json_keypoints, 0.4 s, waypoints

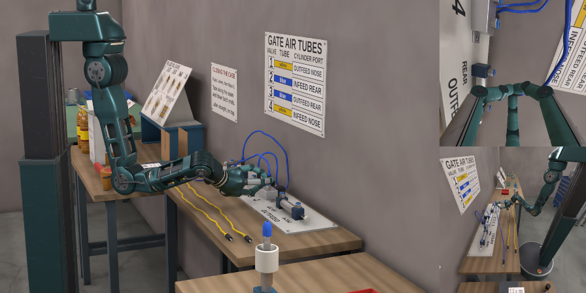R 569 -24 109, 92 39 -7, 19 -28 94, 5, tips 0 -6 147, 6 4 148, -16 9 152. Base. Camera 398 -2044 697, 1 97 -23, 100 -1 -1
{"arm": {"points": [458.5, -69.9, 117.4, 566.6, -20.2, 97.6, 571.2, -27.0, 120.8], "thumb": [0.0, -5.6, 147.1], "index": [6.2, 3.6, 148.0], "middle": [-16.4, 9.5, 151.6]}, "base": [0.0, 0.0, 0.000]}

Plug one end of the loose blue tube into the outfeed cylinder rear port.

{"arm": {"points": [460.8, -49.4, 115.3, 569.4, 3.2, 91.1, 578.6, -22.0, 138.3], "thumb": [0.0, 17.9, 129.3], "index": [-25.3, -14.4, 115.8], "middle": [25.4, -14.7, 113.3]}, "base": [-0.3, 0.0, 0.001]}
